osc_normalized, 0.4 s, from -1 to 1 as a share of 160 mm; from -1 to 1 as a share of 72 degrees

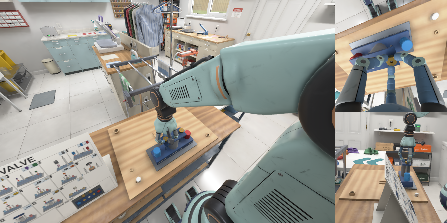R 295 12 169, -1 0 -100, 76 66 0, 19, tips 0 -17 146, 16 6 146, -17 9 145. Base. Camera 42 166 634, 60 -39 -69, -55 -84 0

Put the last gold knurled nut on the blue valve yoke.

[0.003, -0.002, -0.001, 0.000, 0.001, -0.666, 0.94, 0.000, -0.008, 0.000, -0.003, 0.013, 0.006, 0.000, 0.000, 0.000, 0.000, 0.000, 0.000]
